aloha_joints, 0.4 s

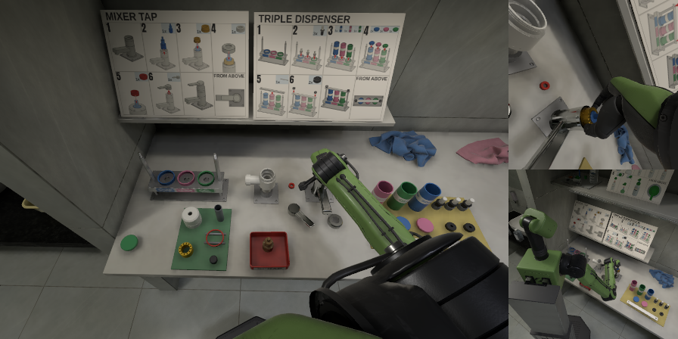R joints -2 35 98 -66 17, 459 -452 119, -10 -42 -90, 97 -25 1, 19, tips 14 24 124, 15 69 125, 6 45 62, -10 43 56. Torso joints 880. Base. Head -25 53. Camera 118 -31 787, 55 -25 -80, -42 -91 0
[-0.041, 0.609, 1.714, -1.150, 0.296, 0.20, 0.014, 0.024, 0.124, 0.015, 0.069, 0.125, 0.006, 0.045, 0.062, -0.010, 0.043, 0.056, 0.880, 0.000, 0.000, 0.000, -0.436, 0.924]

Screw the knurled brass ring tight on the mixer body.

[0.047, 0.601, 1.660, -1.422, 1.087, 0.04, 0.017, 0.041, 0.120, 0.018, 0.050, 0.120, 0.006, 0.045, 0.063, -0.010, 0.042, 0.056, 0.880, 0.000, 0.000, 0.000, -0.435, 0.924]
